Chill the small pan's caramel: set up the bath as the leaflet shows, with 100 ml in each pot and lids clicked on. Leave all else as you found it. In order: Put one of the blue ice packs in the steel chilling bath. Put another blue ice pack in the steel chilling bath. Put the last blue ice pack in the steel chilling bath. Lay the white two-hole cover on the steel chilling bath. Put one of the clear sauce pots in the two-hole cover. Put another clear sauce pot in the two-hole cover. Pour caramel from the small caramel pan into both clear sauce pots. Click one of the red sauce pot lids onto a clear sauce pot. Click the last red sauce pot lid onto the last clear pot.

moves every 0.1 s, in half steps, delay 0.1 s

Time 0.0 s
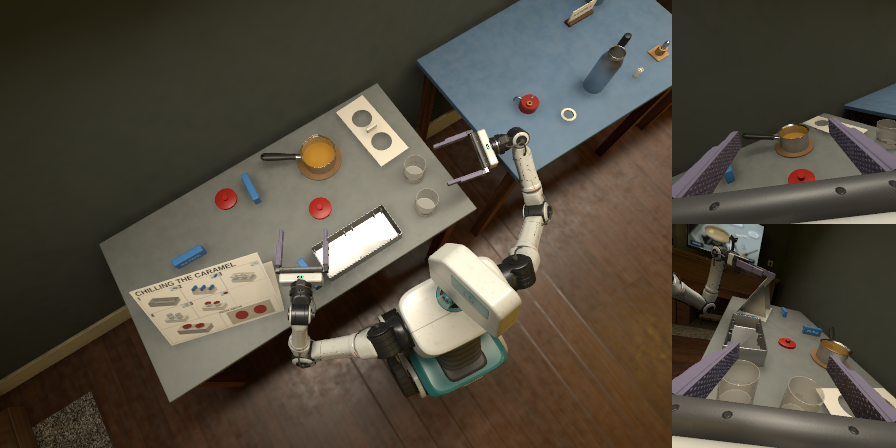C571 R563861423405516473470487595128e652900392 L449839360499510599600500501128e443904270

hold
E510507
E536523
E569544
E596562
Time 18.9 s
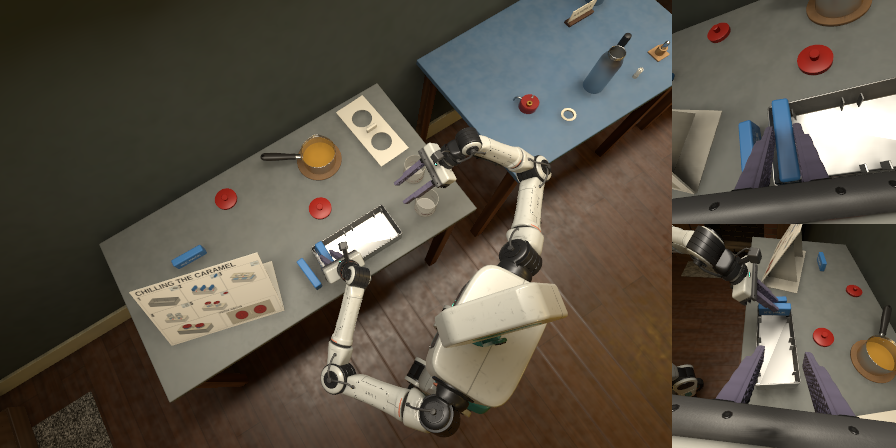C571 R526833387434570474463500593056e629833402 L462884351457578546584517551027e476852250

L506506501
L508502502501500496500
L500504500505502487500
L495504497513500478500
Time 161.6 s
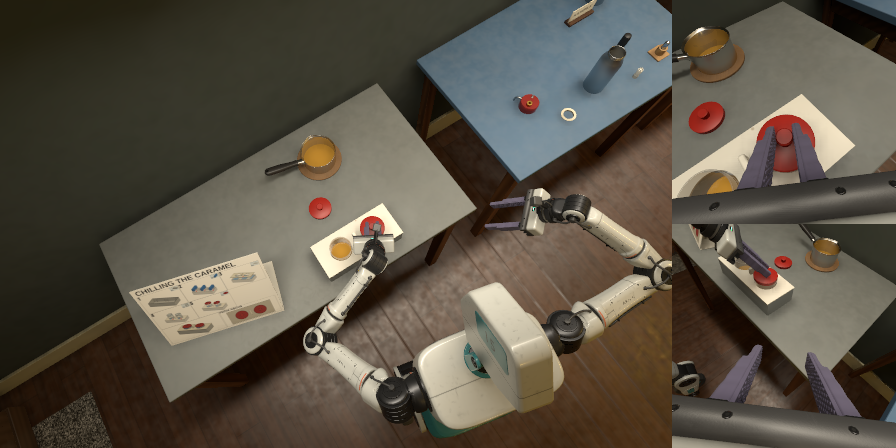C571 R595843370436574520531500595063e695822318 L503880378498573569600500503024e461859277

L500516500
L499504497
L499492497496500501500
L500482500
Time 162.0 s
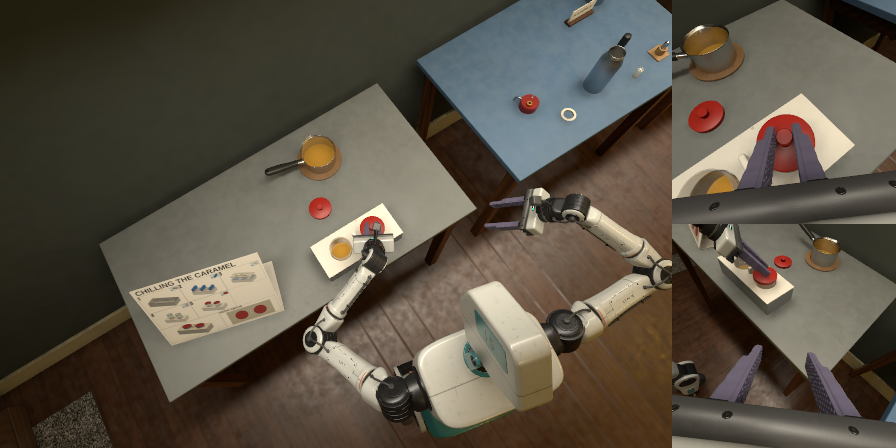C571 R594844370437575520531500595063e695822318 L503880377498574567600500503024e461858277

L500482500
L500492500
hold
hold
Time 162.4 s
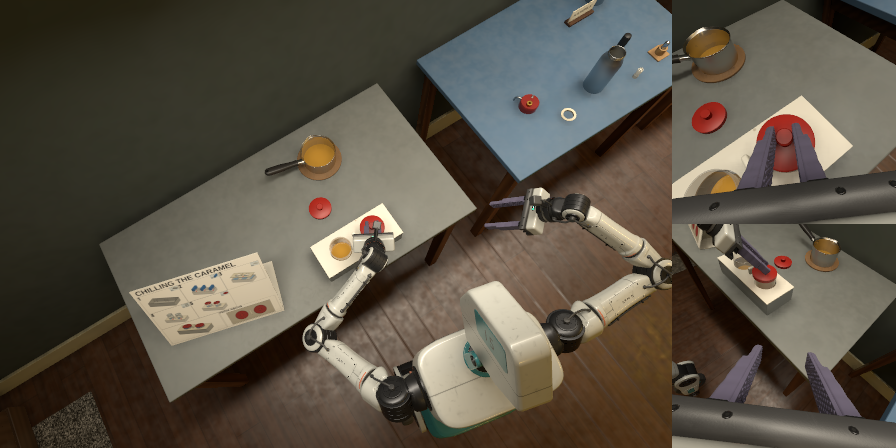C571 R594844370437575520531500595063e695822318 L503877377498574567600500503024e461857278

L502480501503500499500
L502462501
L500468500502500501500
hold
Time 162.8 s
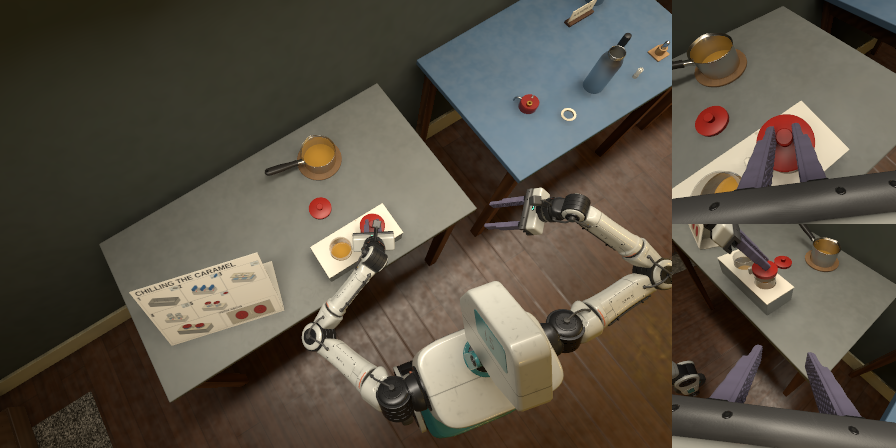C571 R594844370437575520531500595063e695822318 L503872377498573568600500503024e461855279

L500512500
L500528500
L500530500
L500524500
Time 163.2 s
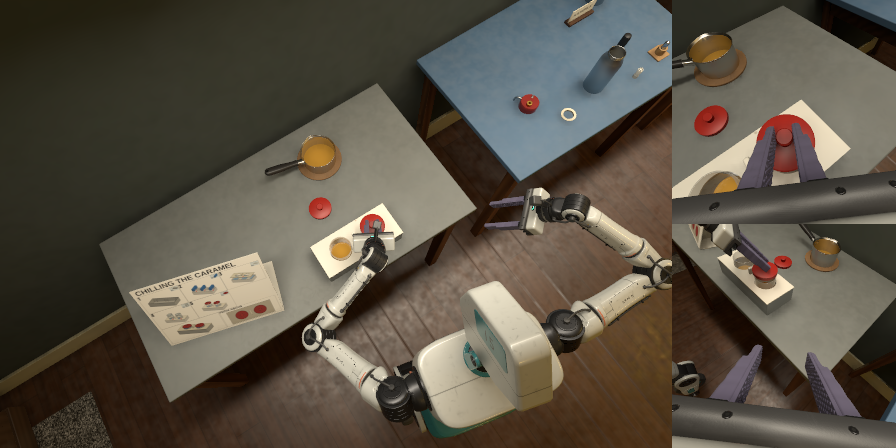C571 R594844370437575520531500595063e695822318 L503875377498573568600500503024e461856279

L500518500
L498514499
L498512499
L500512500
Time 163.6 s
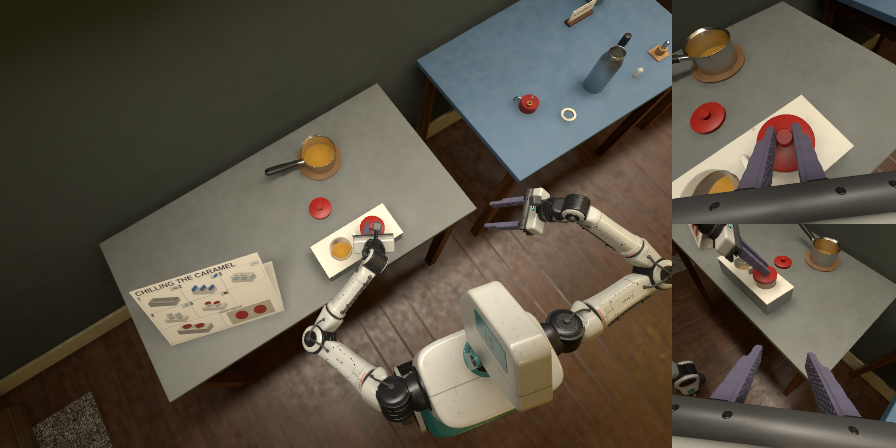C571 R594844370437575520531500595063e695822318 L503879377498573568600500503024e461858277

hold
hold
hold
hold
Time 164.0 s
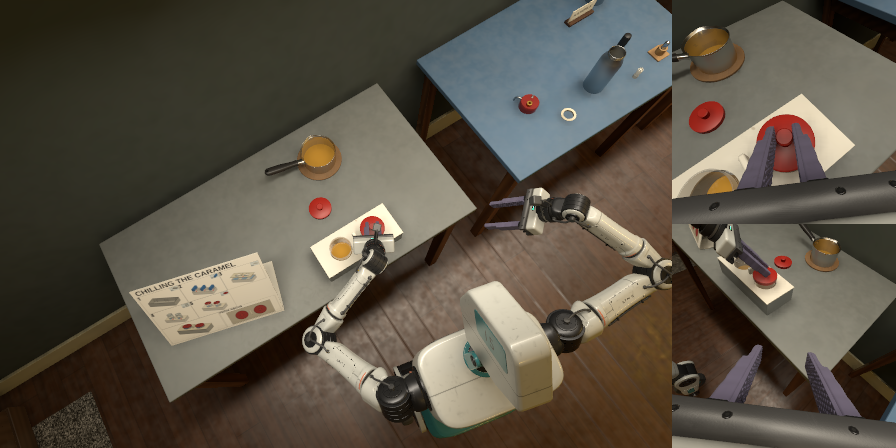C571 R594844370437575520531500595063e695822318 L503880377498573568600500503024e461858277

hold
hold
hold
L500512500
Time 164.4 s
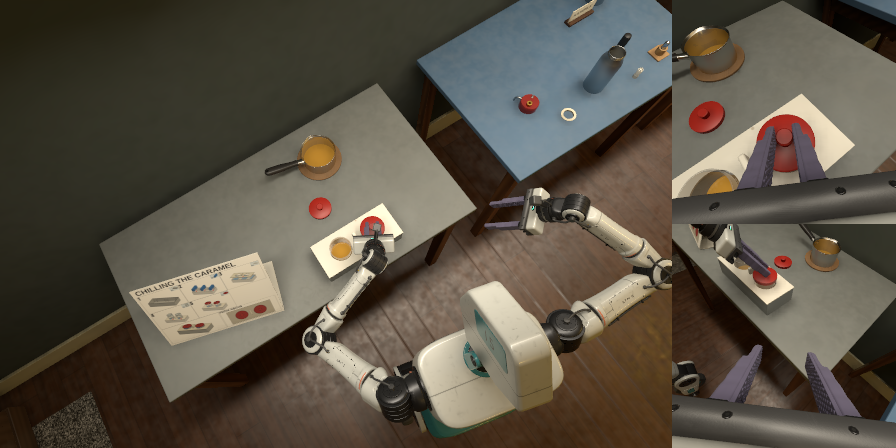C571 R594844370437575520531500595063e695822318 L503880377498573568600500503024e461858277

L500522500
L500530500e507518492
L500540500
L500542500
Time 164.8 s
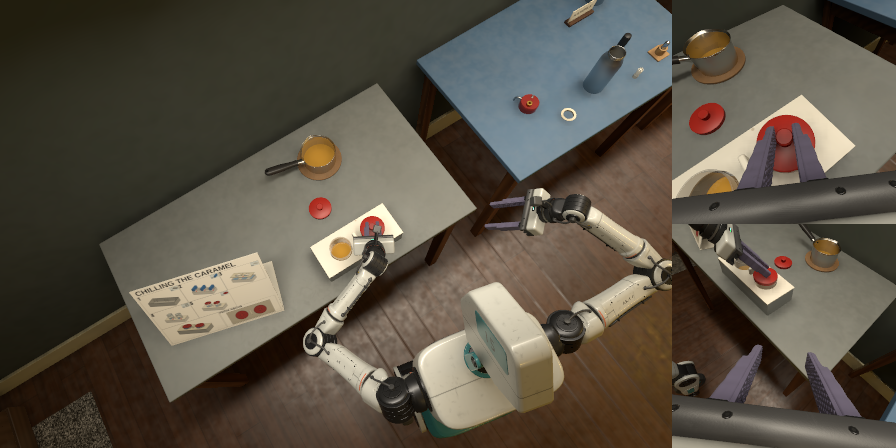C571 R595843370436574520531500595063e695822318 L503880377498571570600500503024e461859276

hold
L500532500
L500522500
L500512500
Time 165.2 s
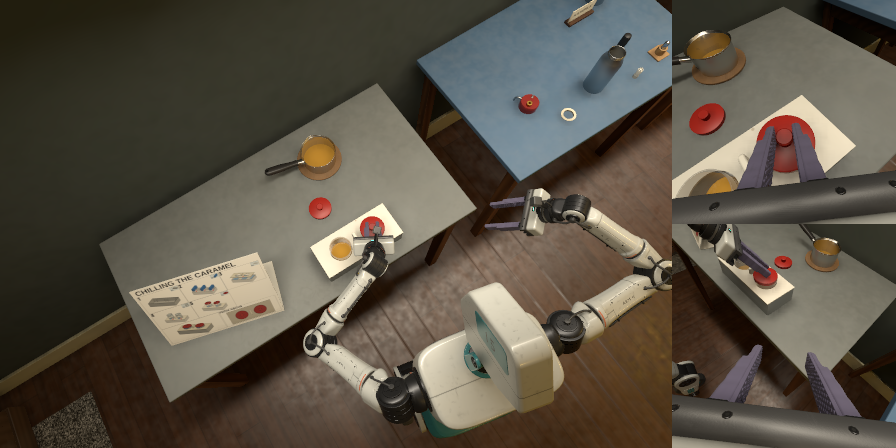C571 R595844370437575520531500595063e695822318 L503880377498571571600500503024e461860275

L500504500
L500502500
hold
hold
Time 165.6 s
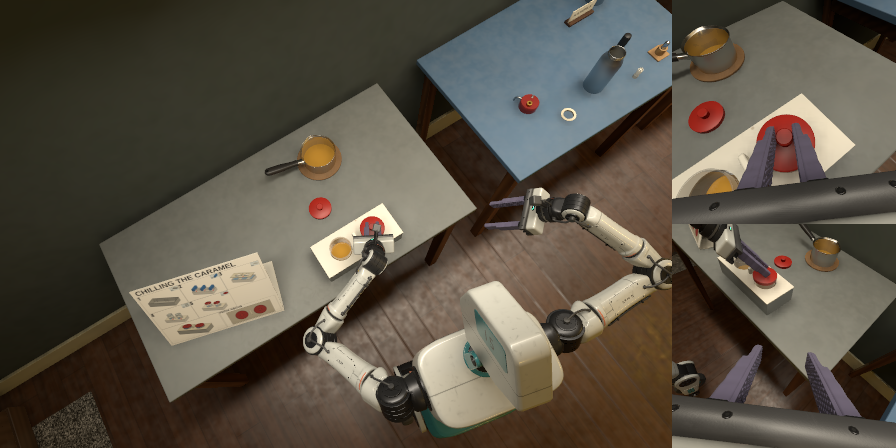C571 R594844370437575520531500595063e695822318 L503880377498573568600500503024e461859276

L500494500
L500486500
L501486503
hold
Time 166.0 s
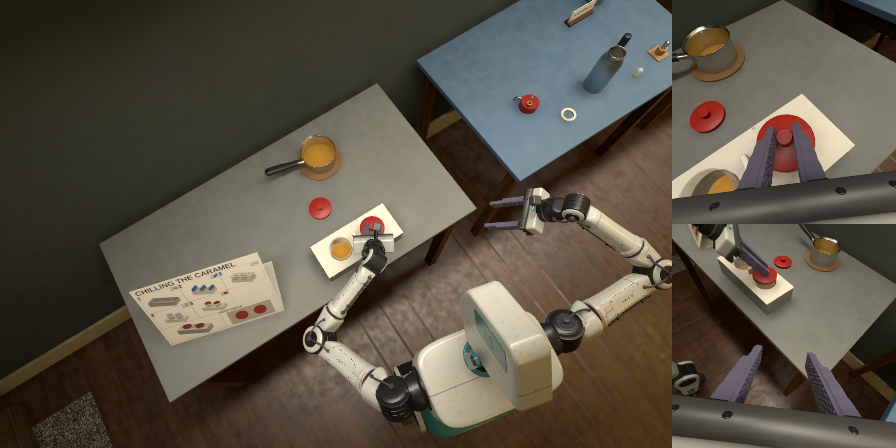C571 R594844370437575520531500595063e695822318 L503879377498573568600500503024e461858277

hold
L500498500
hold
hold
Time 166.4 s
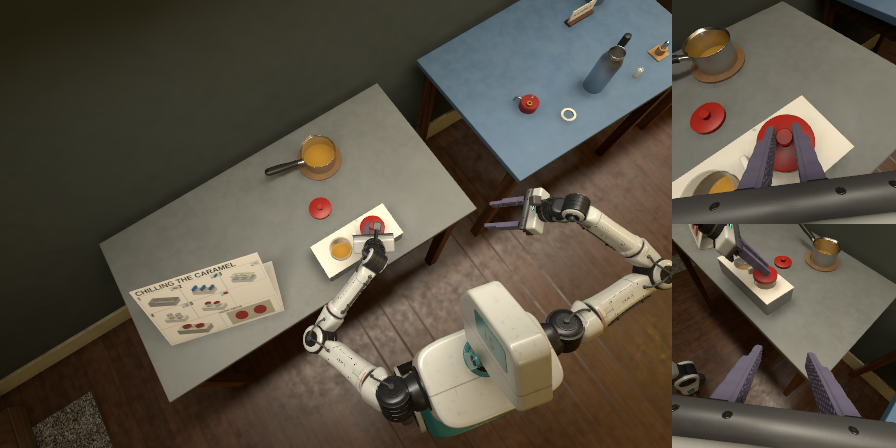C571 R594844370437575520531500595063e695822318 L503879378498573568600500503024e461858277

hold
hold
hold
L500506500
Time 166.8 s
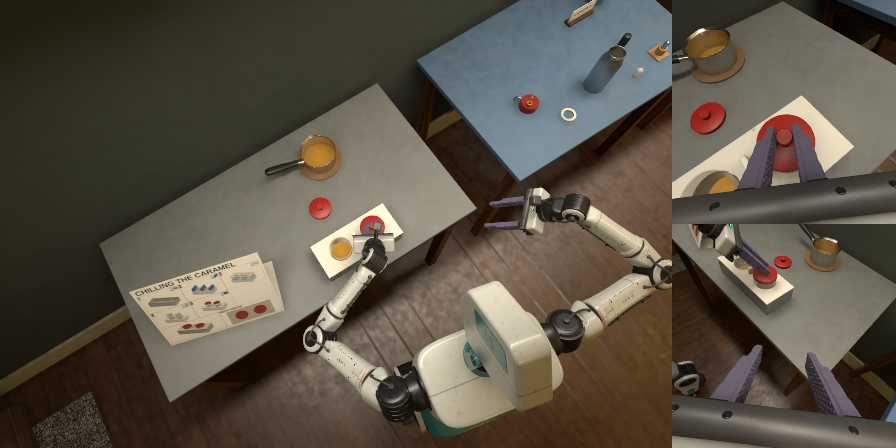C571 R594844370437575520531500595063e695822318 L503878378498573568600500503024e461858277

L500512500500500500516
L500510500
hold
hold
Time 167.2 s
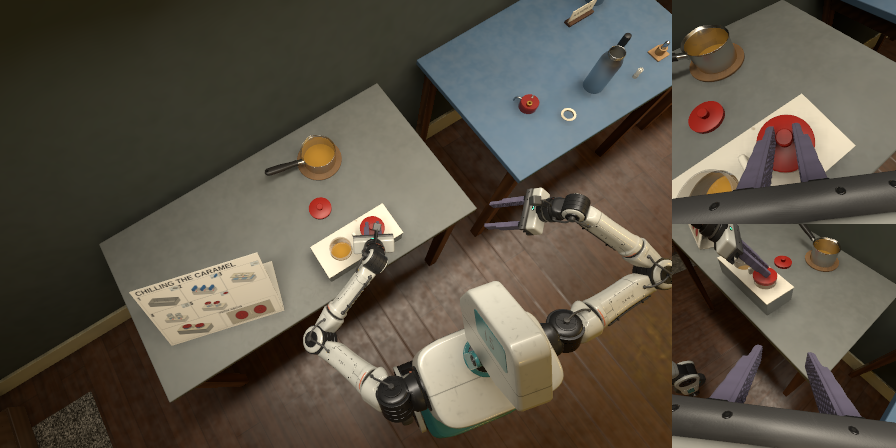C571 R594844370437575520531500595063e695822318 L503880378498573568600500503036e461859277

L500496500
L498466499
L490436505500498500508
L463446521498494499500
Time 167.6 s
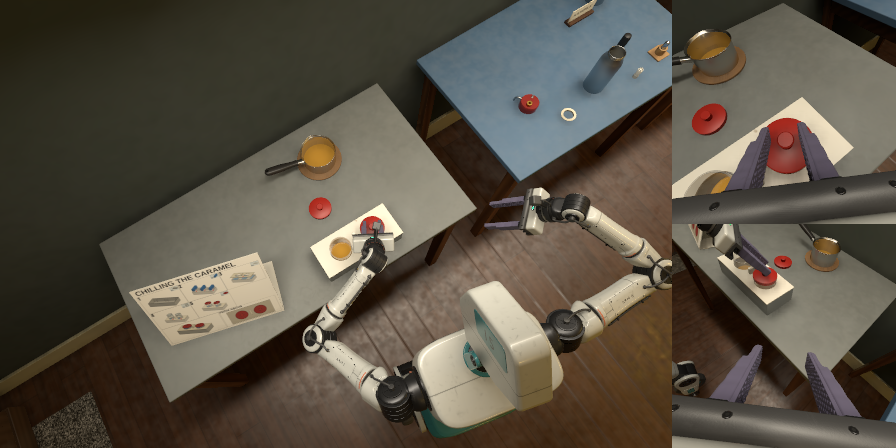C571 R594844370437575520531500595063e695822318 L502875378498573568600500503048e461857278

L437472538496490499506
L421494547496488499500
L416504548496488501500
L416516548497488501500
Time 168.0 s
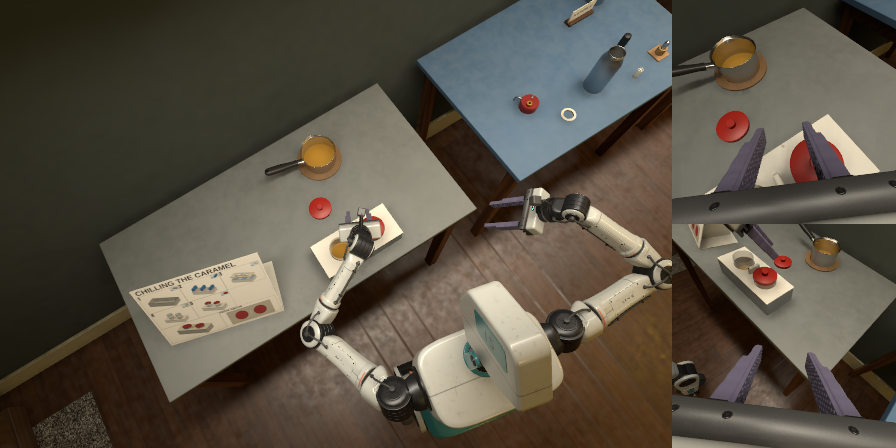C571 R594844370437575520531500595063e695822318 L488870386493575566599499511054e460851281

L419526546498488499500
L421538545498488499500
L424546544497488501500
L429554541497488501500
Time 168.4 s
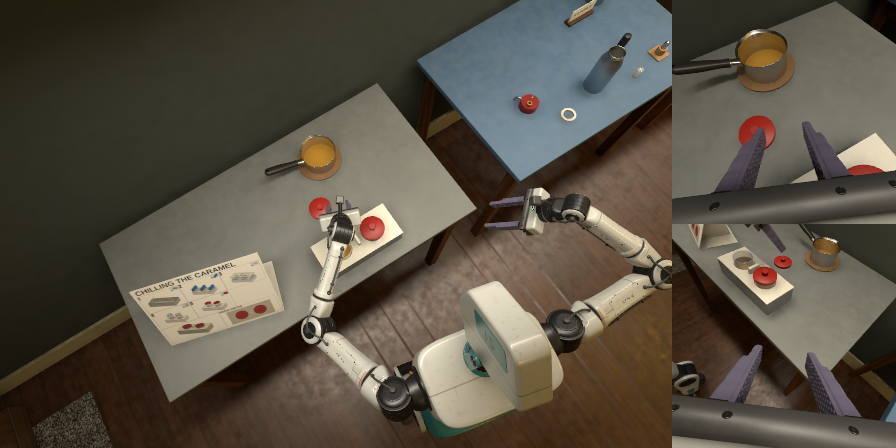C571 R594844370437575520531500595063e695822318 L471876396488577563598499519054e461849284

L432558538497488501500
L435562537497490501500
L438558534497492501500
L461538521500494500500
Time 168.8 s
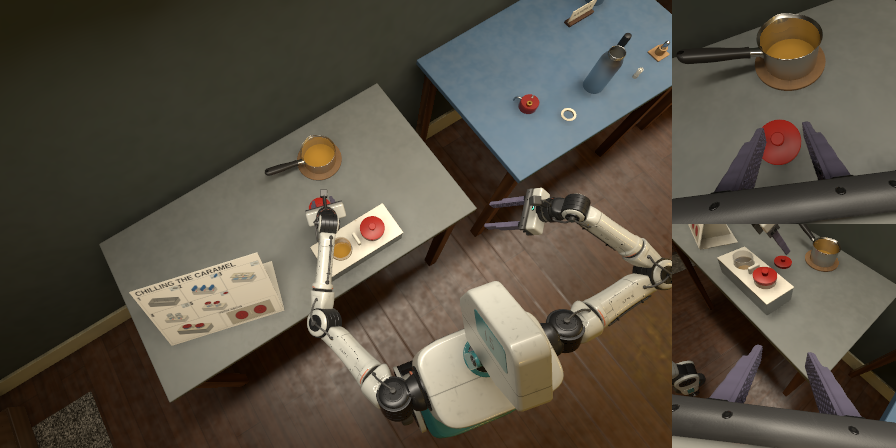C571 R594844370437575520531500595063e695822318 L456889404483579559596500527054e465848289

hold
hold
hold
hold
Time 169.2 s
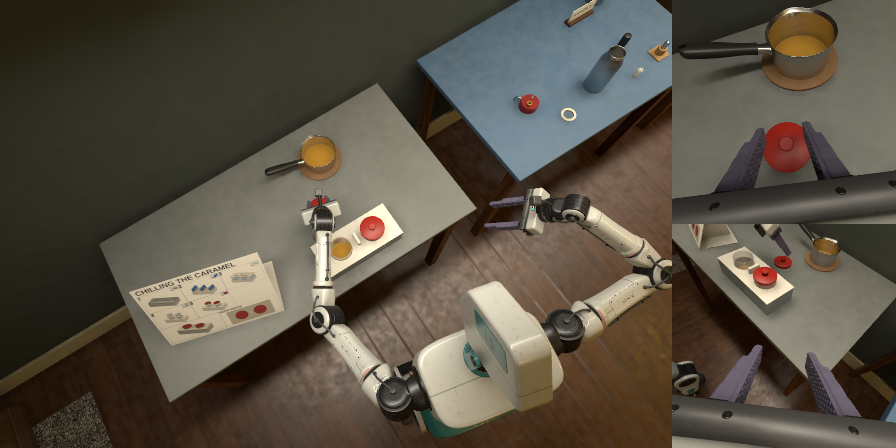C571 R594844370437575520531500595063e695822318 L453892406482579559596500529054e467848291

L500502500
L501502503
L501502503
hold
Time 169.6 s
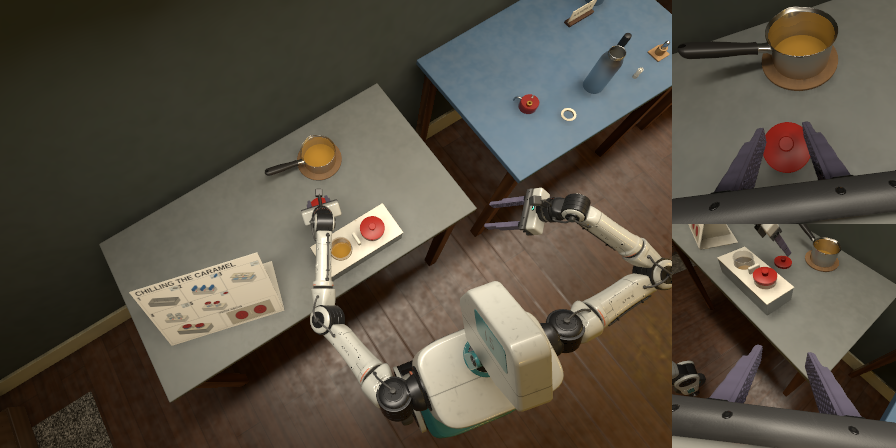C571 R594844370437575520531500595063e695822318 L453892406482579559596500529054e468848291

hold
L500518500
L499536497
L499544497
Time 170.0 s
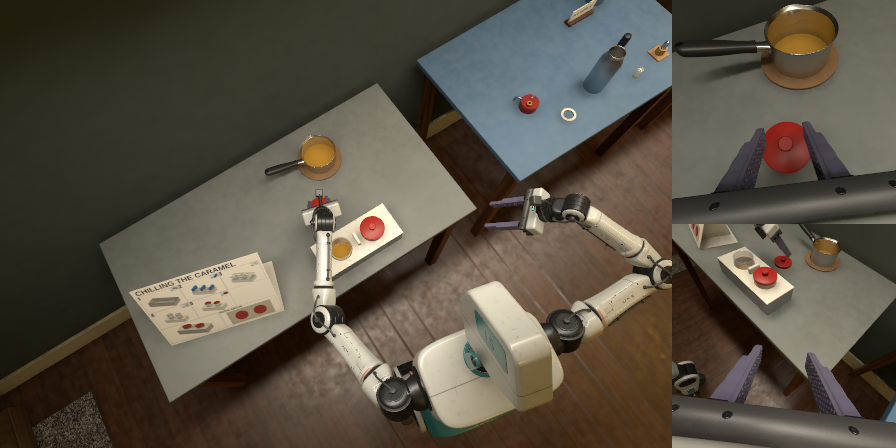C571 R594844370437575520531500595063e695822318 L453895406482579559596500529054e468848291

L498540499497500501460
L500526500500500500460
L500514500500500500460
hold
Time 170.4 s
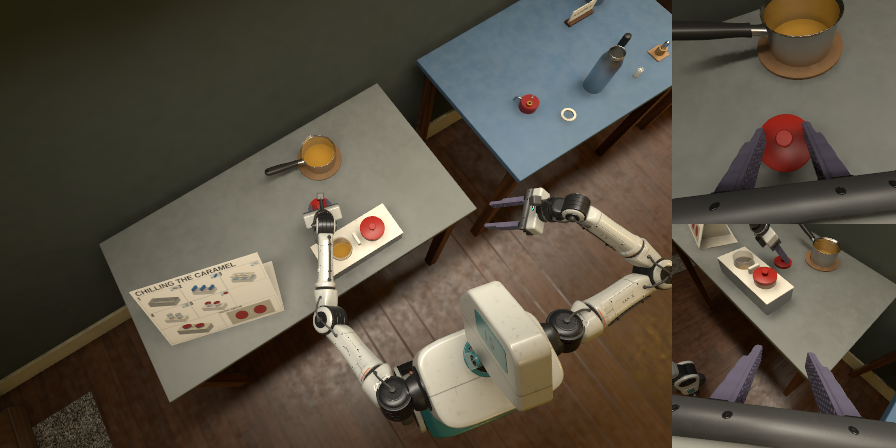C571 R594844370437575520531500595063e695822318 L453902406482579559596500529054e469851291

L500500500500500500460
L500500500500500500469
hold
hold
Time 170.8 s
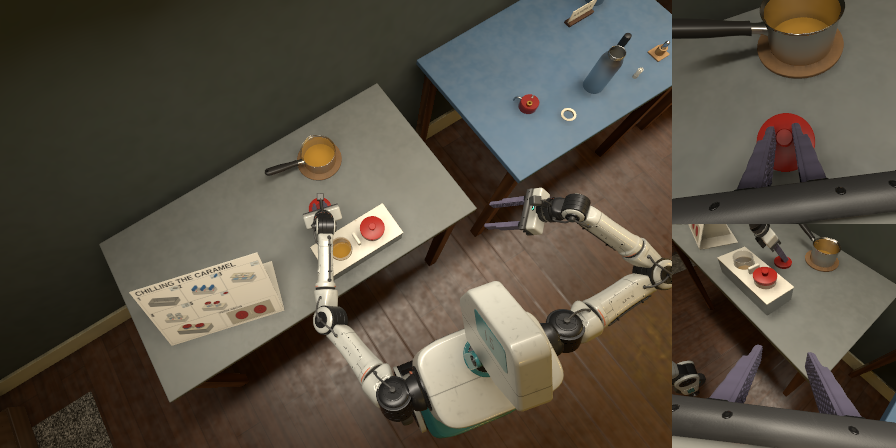C571 R594844370437575520531500595063e695822318 L453902406482579559596500529024e470851291

hold
hold
hold
L501498498
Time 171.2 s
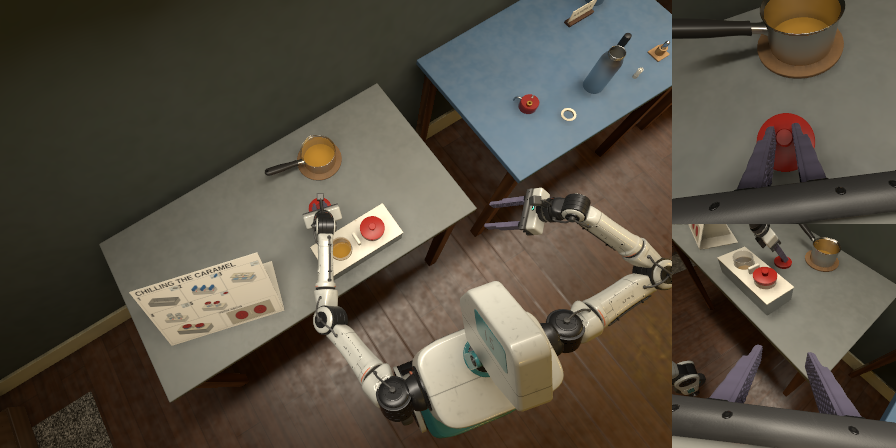C571 R594844370437575520531500595063e695822318 L453902406482579559596500529024e470851291

hold
hold
hold
L500458494
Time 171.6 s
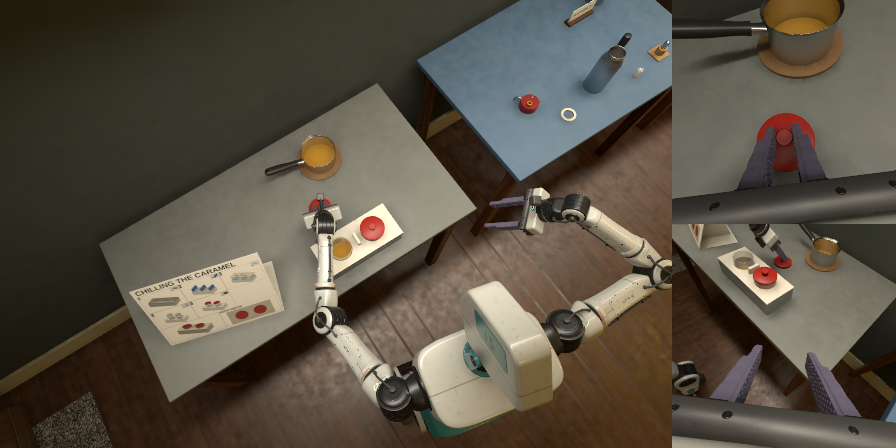C571 R594844370437575520531500595063e695822318 L453902406482579559596500529024e469851291

L505418485
L512410466500504500500
L517424451500508500500
L521430439498508499500
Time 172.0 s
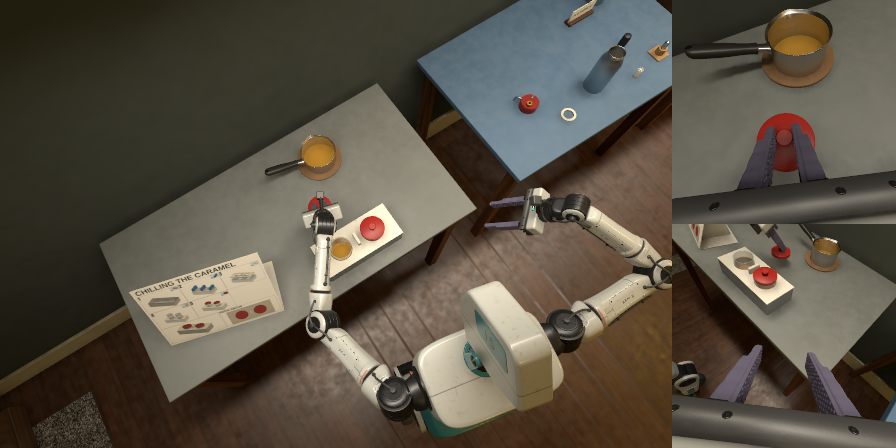C571 R594844370436575520531500595063e695822318 L455887400483578560596501527024e464848288

L524432434498508499500e464496458
L526436429498510499500e466498457
L526442424498510499500
L528448417498510499500
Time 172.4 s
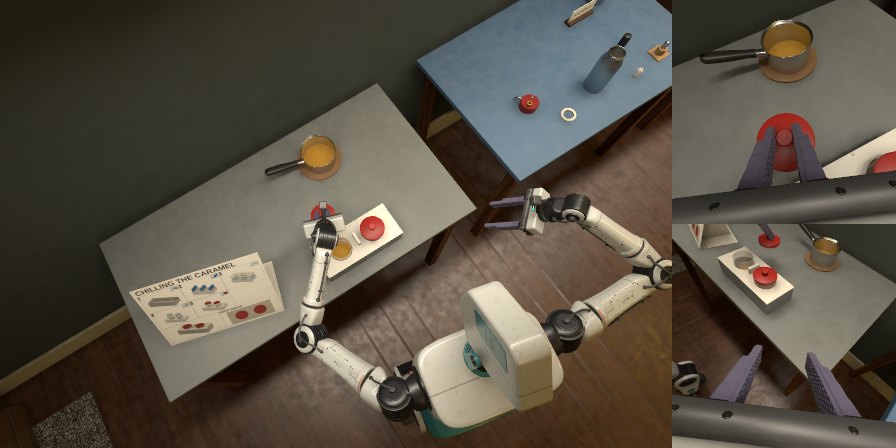C571 R594844370437575520531500595063e695822318 L460872386487579560598501521024e456848278

L531456409498510499500
L532470407498512499500
L533484408498512499500
L534500406499512497500
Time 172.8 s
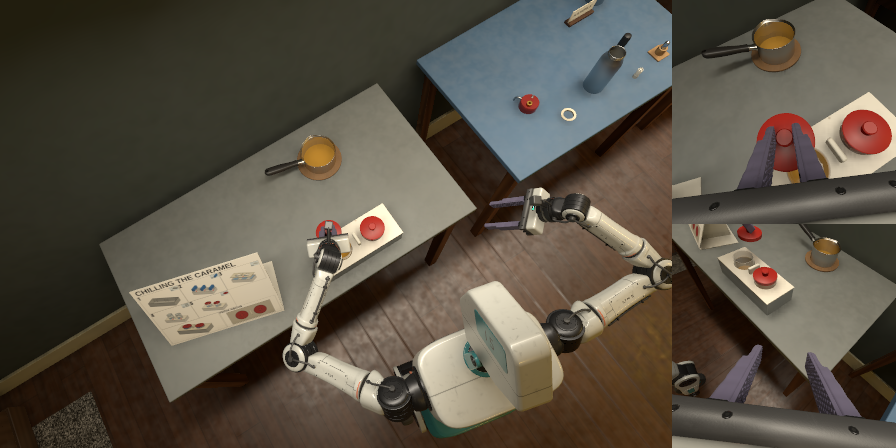C571 R594844370436575520531500595063e695822318 L466863366491578561599501513024e448846266

L532514405499512497500
L532526405498512499500
L532530412498510499500
L521520444498506499500
